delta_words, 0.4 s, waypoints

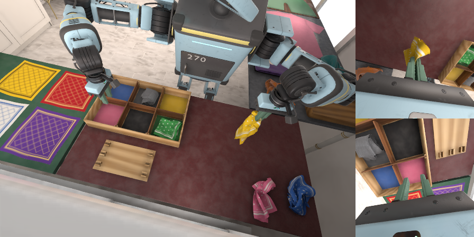R -259 580 433, 1 100 -1, -22 -1 -97, 30. L 378 528 333, -1 100 0, -99 -1 12, 3. Base. Camera 793, 7 86 51, 100 -9 0

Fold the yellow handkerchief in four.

R right 0 L right 47 down 2 near 10 ccw 3 open 1 B500500500
